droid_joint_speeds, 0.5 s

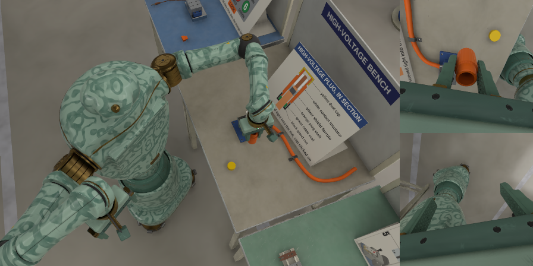R joints 150 59 -93 117 -104 146 -172, 318 -262 1233, 0 0 -100, 0 -100 0, 110. L joints 111 53 -88 110 141 -120 62, 464 249 1048, 1 -1 -100, -60 -80 0, 34. Torso joints 291. Base. Camera 622 -246 2075, -29 34 -90, 81 58 -4

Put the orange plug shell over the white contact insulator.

[0.00, 0.00, 0.00, 0.00, 0.00, 0.00, 0.00, 0.00, 0.26, 0.61, -0.03, 0.33, 0.35, -0.31, -0.06, 0.78, 0.000, 0.000, 0.000, 0.000]
